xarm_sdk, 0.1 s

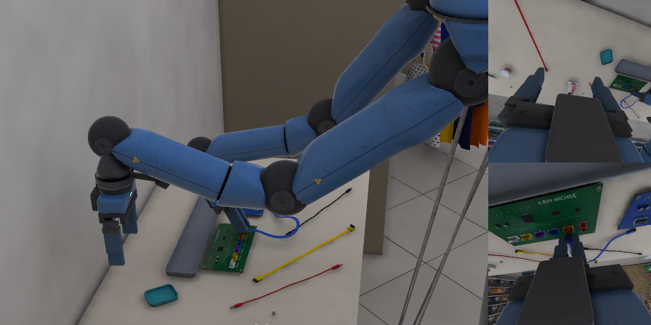R 497 -233 43, -42 4 -90, -9 -100 0, 13. L 671 193 279, 0 0 -100, 0 -100 0, 94. Base. Camera 300 1333 1083, 10 -87 -48, -99 -10 -3
right.set_servo_cartesian([496.7, -233.0, 43.2, -179.9, 25.2, -4.9])
right.set_gripper_position(117)
left.set_servo_cartesian([671.1, 193.0, 278.7, -180.0, 0.0, 0.0])
left.set_gripper_position(850)
base.move(0.0, 0.0, 0.0)

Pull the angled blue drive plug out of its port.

right.set_servo_cartesian([496.6, -233.1, 41.1, -180.0, 25.1, -4.9])
right.set_gripper_position(3)
left.set_servo_cartesian([670.8, 193.1, 279.0, -180.0, 0.0, 0.0])
